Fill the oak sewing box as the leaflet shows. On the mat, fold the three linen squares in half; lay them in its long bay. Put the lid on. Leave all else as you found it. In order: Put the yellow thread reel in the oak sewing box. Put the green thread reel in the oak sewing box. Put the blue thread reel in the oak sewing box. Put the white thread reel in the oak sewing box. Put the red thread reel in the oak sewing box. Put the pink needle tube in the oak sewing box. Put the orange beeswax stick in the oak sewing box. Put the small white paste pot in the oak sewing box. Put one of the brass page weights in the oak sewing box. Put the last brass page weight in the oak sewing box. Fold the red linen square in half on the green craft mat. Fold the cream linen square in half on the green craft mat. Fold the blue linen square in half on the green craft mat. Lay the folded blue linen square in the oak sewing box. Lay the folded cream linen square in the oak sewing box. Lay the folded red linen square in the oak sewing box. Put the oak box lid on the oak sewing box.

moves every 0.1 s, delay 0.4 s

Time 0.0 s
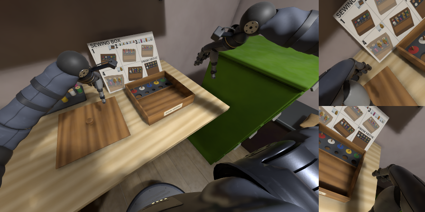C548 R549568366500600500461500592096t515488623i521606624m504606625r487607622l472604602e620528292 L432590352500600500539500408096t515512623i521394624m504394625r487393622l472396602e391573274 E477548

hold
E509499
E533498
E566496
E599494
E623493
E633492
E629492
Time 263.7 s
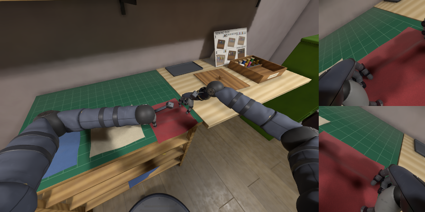C545 R536624369482598488450501587032t515514624i515579625m506544574r490540566l479539559e609581293 L491624346520598506533499405032t515486624i515421625m506457574r490460566l478461560e409579308 E500545

Rt501516498i501484498l501500497 Lt501487499i501511499m500500497r500500497l501499498
R500503499t501516497i502481497m500500497r500500497 Lt502481497i502518497l501500497
Rm500500497r500500497l501501497 L500503500499500500500t501480496i502520496m500500497r500500497l501500497
Rt500504499i500494499m500500497 L500503500t500484496i501514497m500500497r500500497l501500497
Rt499499501i499500501m500500497r500500497l500501498 Lt500494499i500504500m500500497r500500497
Rt499497502i499503502m500500497r500501497l500500498 Lt499501502i499498502m500500497r500500497l500500498
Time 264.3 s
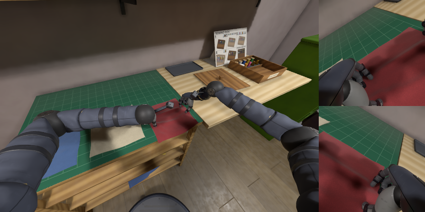C545 R536624369481597488450501587018t516525624i516572625m506544572r490540564l478539558e609581293 L491623346520598506533499405027t515482624i515423625m506457574r490460565l479461559e409579308 E500545

Rt499497502m500500497r500501498l500501498 Lt499503502i499496502m500500497r500499497l500500498
Rm500500499r500501500l500501500 Lt499504502i499496502m500500497l500499498
Ri499502501m500500502r500500502l500500502 Lm500499498l500499499
Rm500500502 L500501500499500500500m500499500r500499500l500499500
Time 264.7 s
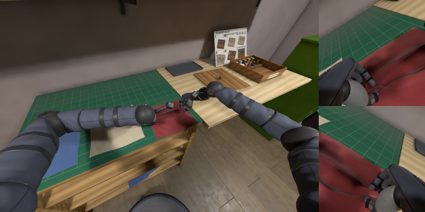C545 R536624368481597487450502587003t516534622i516561623m506544568r490540560l479540555e609581293 L491624345520598506533499405000t516464621i517442622m507457569r490460561l479461555e409579308 E500545

R500502500499500499500t500497501i499503501m500500502r500500502l501499502 L500502500498500500500t499505502i499495502m500500502r500500501l500500501
Rt500494501i499506501m500500502r500500502l501498503 L500502501497500499500t499507502i499493502m500502504r500500504l501502503
Rt500493501i499507501m500500502l500499504 Lt500509502i499491502m500502505r500501503l500501505
R500502501499500500500t500494500i499507501m500500502r500500502 Lt500508501m500502504r500500506
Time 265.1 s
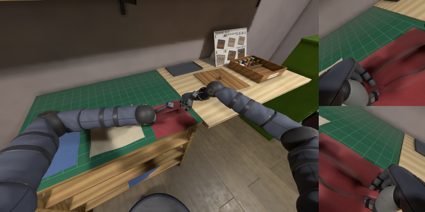C545 R536624368481597487450502587004t515533623i516561624m506544566r490541559l478541554e609581293 L491624346520598506533499405001t516464622i516441623m507456566r490459558l479460553e409579308 E500545

Rt500494500i499507501m500500502r500500502l500500502 Lt500507500i499490501m500500502
Rt500504500i500502501m500500505r500499503 Lt499500500i498494501m500500502l500500502
Rt500510499i500496500m500500503r500500501l501500499 Li499495501m499498503
Rt501517497i501490498m500500499r500500498l501500497 Lt500491499i500502500m499498502l501500500
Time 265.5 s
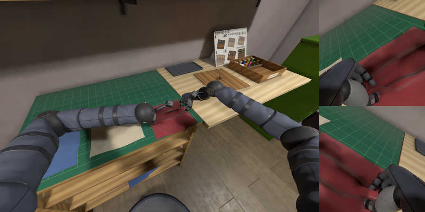C545 R536624368482597487450503587010t515529624i516563624m507543569r490541562l479539558e608581294 L491624346521598503532496405007t515471624i516439624m507458570r490460562l479461557e409579308 E500545

R500503501t502517495i502487496 Lt501485497i501509498m500499498r500500497l501500498
Rt501509497i501491497m500500497r500500497l501500497 Lt502480494i502513496
Rt500502500i500498500m500500497r500500497 Lt501484495i501510497m500500497r500500497l501500497
Rt499499501i499502501m500500497l500501498 Lt500495499i500502500m500500497r500500497
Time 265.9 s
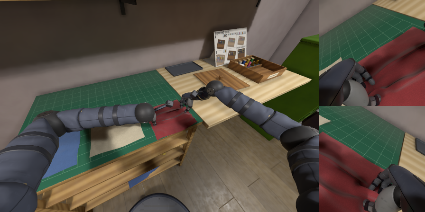C545 R536624368482597486450503587008t515530624i516563625m507543573r490540565l479539559e608581294 L491624346521598503532496405012t515474624i516437624m507458573r490460566l478461559e409579308 E500545

Rt500501500i500500501m500500497r500500497l500501498 Lt500496499m500500497l501500498
Rt500508498i501493498m500500497r500501498 Lt500489496i501508497m500500497r500500497l500500498
Rt501514495i502488495l500501498 Lt501488496i502510496m500500497r500500497l500500498
Ri502487495m500501497r499501498 Lt501487496i502510496m500500497l500500498
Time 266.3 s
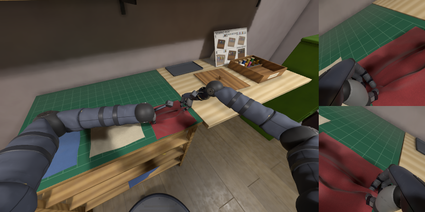C545 R536624368482597486450503587000t516540622i517556623m507543569r490540561l479539555e608581293 L491624345521598503532496406000t516461622i517446622m506457571r490460563l479461557e409579308 E500545

Rt501514494l500501498 Li502510496m500500497r499499497l500499498
Lt501487495i502511496
Rt501515494i502487495m500501499r500501499l500501499 Lt501487495i502512496m500499498l500499499
Lr500499499l500499499
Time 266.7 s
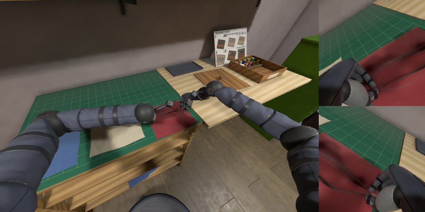C545 R536624368482597486450503587000t516540623i516555623m507544566r491541559l479540553e608581293 L491624346521598503532496406000t516461622i517446622m506456567r491460560l479461554e409579308 E500545

Rm500500499r500501499 Lt500486495i501513495m500499499
R500501500r500501499 Lr500499499l500499499
R500499500 L500499500t501485495r500499499
R500497500i503486494 L499497500r500498499
R500495500t501513496i502489496 L500496501i502513494
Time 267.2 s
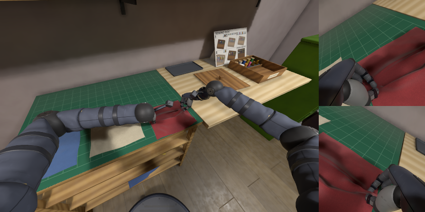C545 R536624368482597486450503587000t516540623i516555624m507545563r490542556l478542551e608581293 L491624346521598503532496406000t516461623i517446623m507455563r490458557l478459551e409579308 E500545

R500494500t501507498i501495498 L500495501t501484494
R500494500t500505499i500496499 L500494500i502514494
R500494500 L500494499i503514494
R500494500 L500494500
R500494500t500506498 L500494500i503515494
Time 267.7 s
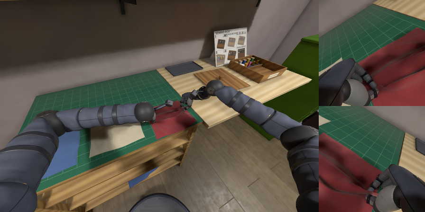C545 R536623368482597486450504587000t516540623i517555624m507545563r490543556l478542551e608581293 L491623345521598503533495406000t516460623i516446624m507455563r490457556l478458551e409579308 E500545

R500494500 L500494500
R500495500 L500494500
R500495500 L500494500
R500495500 L500495500
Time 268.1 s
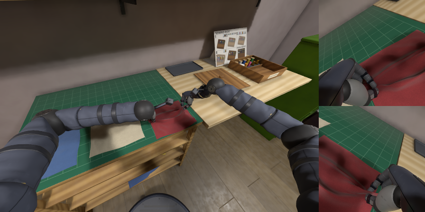C545 R536621368482597486450503587000t516540623i517555624m507545563r490543556l478542551e608580294 L491620346521598503533496406000t516460623i518446624m507455563r490457556l478458551e409578308 E500545

hold
L500499499
hold
hold
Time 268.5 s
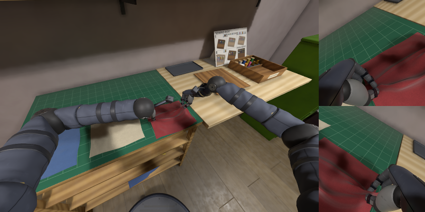C545 R536618368482597486450503587000t515540623i517555624m507545563r490543556l478542551e609579294 L491618346521598503533496406000t517460623i518446624m507455563r490457556l478458551e409577309 E500545

R500496499 L500496500
R500491499 L500492500
R501489500 L500489500
R501489500 L500490500
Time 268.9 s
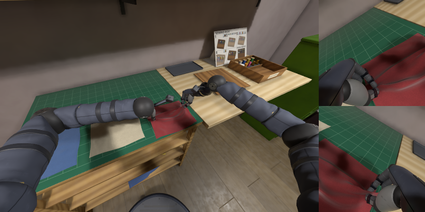C545 R536618368482597486450503587000t515540623i517555624m507545563r490543556l478542551e609579294 L491617345521598503532496406000t517460623i518446624m507455563r490457556l478458551e409576309 E500545

R501489499 L500490500
R500490499 L500490500e499492502
R500490499 L499490500
R500490500 L499490501
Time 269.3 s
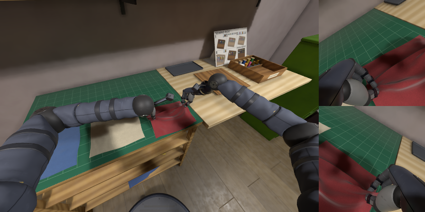C545 R536614368482597486450504587000t515540623i517555624m507545563r490543556l478542551e609577294 L491614345521598503533496406000t517460623i518446624m507455563r490457556l478458551e409575309 E500545

R501490500 L500489501
R501490499 L500490500
R501490499 L500490500
R500489499 L499490500
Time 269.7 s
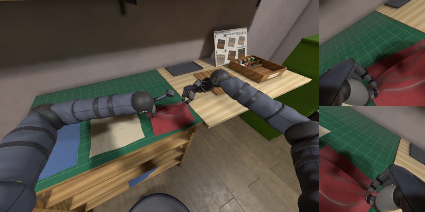C545 R536610368482597486450503587000t515540623i517555624m507545563r490543556l478542551e609576295 L491610345521598503532496406000t517460623i518446624m507455563r490457556l478458551e409572310 E500545

R500489499 L499490500
R500490500 L500490500
R501490500 L500490500
R501490499 L500490500
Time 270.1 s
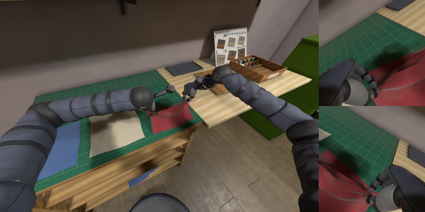C545 R536606368482597486450503587000t515540623i517555624m507545563r490543556l478542551e609574295 L491605346521598503533496406000t517460623i518446624m507455563r490457556l478458551e409570311 E500545

R501490499 L500490500
R500489499 L500489500
R500489500e501493501 L499490500
R500490500e501492501 L499490500
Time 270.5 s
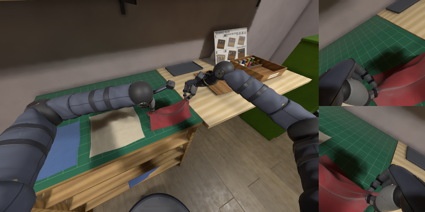C545 R536602368482597486450503587000t515540623i517555624m507545563r490543556l478542551e609573295 L491601346521598503532496406000t517460623i518446624m507455563r490457556l478458551e409569311 E500545

R501490499 L500490500
R501490499 L500490500
R501490499 L500490500
R500490500 L499490500
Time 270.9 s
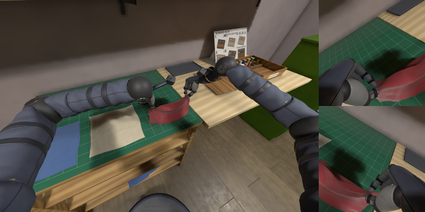C545 R537597367482597486450503587000t515540623i517555624m507545563r490543556l478542551e610570296 L490597346521598503533496406000t517460623i518446624m507455563r490457556l478458551e410567312 E500545

L500494500
R500498500 L500498500
hold
hold
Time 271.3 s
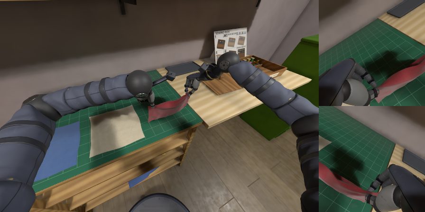C545 R537593367482597486450504587000t515540623i517555624m507545563r490543556l478542551e610568296 L490593346521598503533496406000t517460623i518446624m507455563r490457556l478458551e410565312 E500545

hold
hold
hold
hold
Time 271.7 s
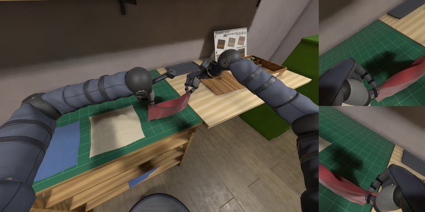C545 R537592367482597486450503587000t515540623i517555624m507545563r490543556l478542551e610568296 L490591346521598503532496406000t517460623i518446624m507455563r490457556l478458551e410564312 E500545

hold
hold
hold
hold
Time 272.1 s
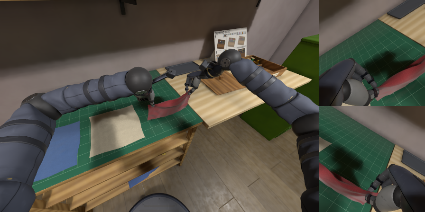C545 R537592367482597486450503587000t515540623i517555624m507545563r490543556l478542551e610568296 L490591346521598503532496406000t517460623i518446624m507455563r490457556l478458551e410564312 E500545

hold
R502501495 L502500495
R504501491 L504501491e501498501
R505501489 L505501489e503493502
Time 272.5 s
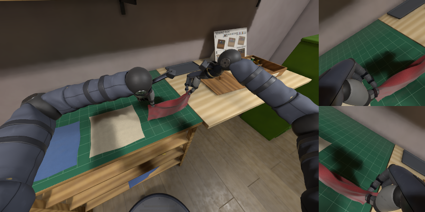C545 R537592367482597486450504587000t515540623i517555624m507545563r490543556l478542551e610568296 L490591346521598503533496406000t517460623i518446624m507455563r490457556l478458551e410564312 E500545

R505501489 L505501489e503492502
R504502489 L505502489e503494502
R503501491 L504502491e501494501
R501505497 L501505497e499497500
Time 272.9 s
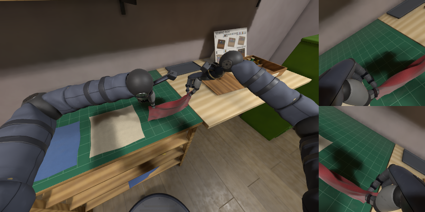C545 R538592365482597486450503587000t515540623i517555624m507545563r490543556l478542551e611568295 L491592344521598503533496406000t517460623i518446624m507455563r490457556l478458551e411564312 E500545

R498508505 L498508504
R495511510 L495510510
R494508513 L494509513
R494508512 L493508513
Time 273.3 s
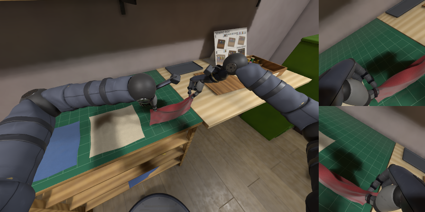C545 R540593361482597486450503587000t515540623i517555624m507545563r490543556l478542551e614569292 L493593339521598503532496405000t517460623i518446624m507455563r490457556l478458551e412561313 E500545

R494508512 L494508512
R494510513 L494510512
R494512513 L494512513
R495512513 L494512513
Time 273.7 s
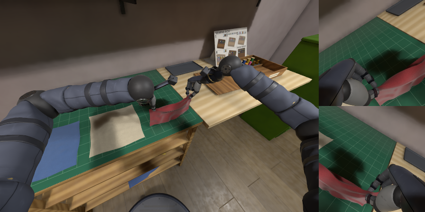C545 R538596365482597486450504587000t515540623i517555624m507545563r490543556l478542551e612570294 L491596344521598503532495406000t517460623i518446624m507455563r490457556l478458551e410561312 E500545

R494512512 L494512512
R494512512 L494512512
R494513513 L494512512
R495512513 L494512513
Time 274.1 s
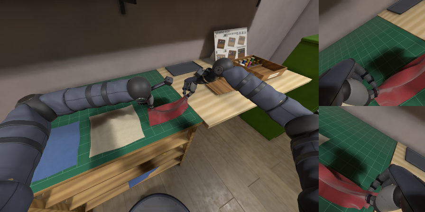C545 R535601370482597485450504587000t515540623i517555624m507545563r490543556l478542551e608571297 L489601349521598502532495406000t517460623i518446624m507455563r490457556l478458551e408564311 E500545

R494512513 L494513513
R494512513 L493513512
R494513513 L493512512
R494512512 L494512513
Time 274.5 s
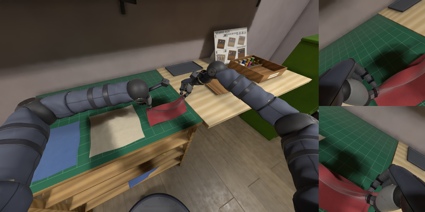C545 R533606376482597485450504587000t515540623i517555624m507545563r490543556l478542551e603574300 L486606355521598503532495406000t517460623i518446624m507455563r490457556l478458551e406566310 E500545

R495512512 L495512513
R495512513 L495512512
R494512513e487500507 L494512512
R494512512 L493512513
